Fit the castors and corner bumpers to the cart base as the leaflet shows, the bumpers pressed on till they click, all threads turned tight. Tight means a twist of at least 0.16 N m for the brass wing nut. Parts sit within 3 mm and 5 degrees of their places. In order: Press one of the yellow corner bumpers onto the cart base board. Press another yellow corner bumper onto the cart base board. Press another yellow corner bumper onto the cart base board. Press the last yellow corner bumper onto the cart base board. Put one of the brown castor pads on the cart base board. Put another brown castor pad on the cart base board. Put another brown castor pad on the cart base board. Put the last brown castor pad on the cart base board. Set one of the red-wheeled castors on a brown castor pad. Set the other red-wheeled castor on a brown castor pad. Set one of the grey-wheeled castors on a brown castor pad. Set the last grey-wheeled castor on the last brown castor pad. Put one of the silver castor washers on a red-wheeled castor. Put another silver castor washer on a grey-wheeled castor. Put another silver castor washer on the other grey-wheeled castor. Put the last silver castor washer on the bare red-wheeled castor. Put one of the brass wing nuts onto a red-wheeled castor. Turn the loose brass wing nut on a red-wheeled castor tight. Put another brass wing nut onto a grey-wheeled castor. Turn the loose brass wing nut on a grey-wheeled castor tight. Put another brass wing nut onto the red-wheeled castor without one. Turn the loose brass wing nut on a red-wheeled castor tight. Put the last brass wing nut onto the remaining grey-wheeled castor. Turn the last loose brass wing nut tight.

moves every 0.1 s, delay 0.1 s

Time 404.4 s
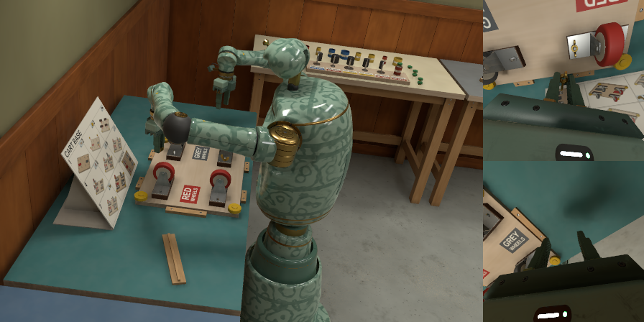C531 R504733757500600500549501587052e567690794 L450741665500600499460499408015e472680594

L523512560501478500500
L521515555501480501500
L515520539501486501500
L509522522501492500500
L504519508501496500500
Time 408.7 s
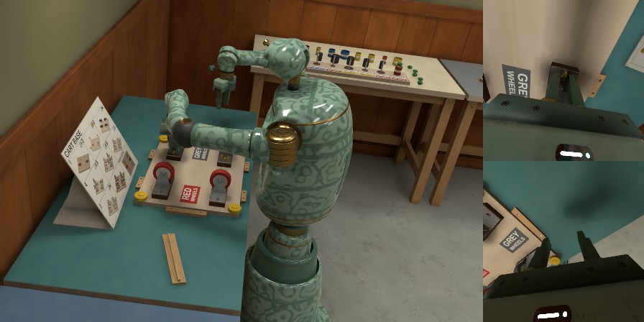C531 R505733757500600499549501587052e567690794 L460759693500600499400500504041e477699624

hold
L506495504501501500500
L516488513
L522487515
L522493508
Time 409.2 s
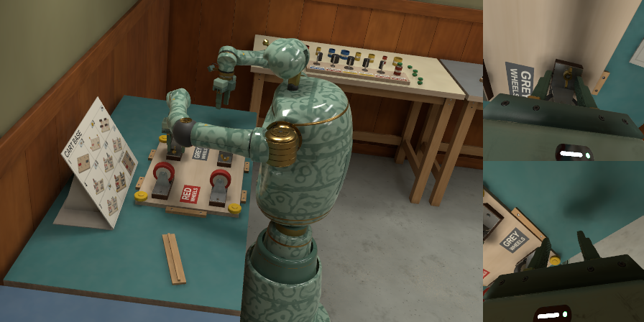C531 R504733757500600500549501587052e567690794 L464756697500600500400500505045e477697626

L518498498
L515499491
L510499483
L504499475
L496500474
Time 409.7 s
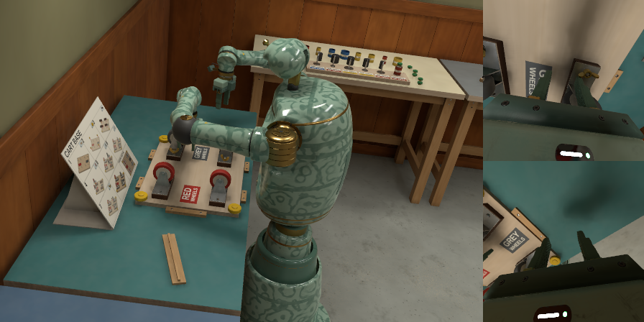C531 R505733757500600499549501587052e567690794 L472755694500600500400499505045e475696620

L491500480
L486500489
L483500497
L483500503
L485500507
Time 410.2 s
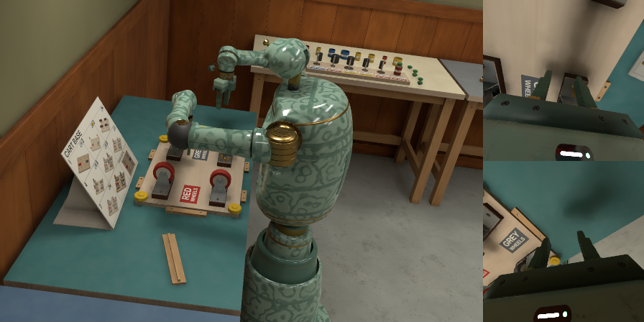C531 R505733757500600499549501587052e567690794 L467755687500600501400500505044e474697615

L491500515
L498500524
L504499526
L510499520
L514499510
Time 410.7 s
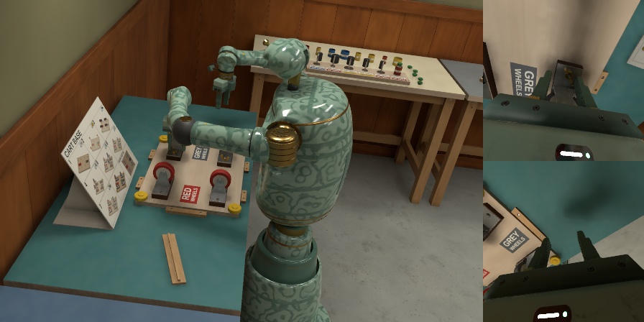C531 R504733757500600500549501587052e567690794 L464755696500600500400500505045e477697626

L518499503
L518499497
L516499492
L509499484
L502500475
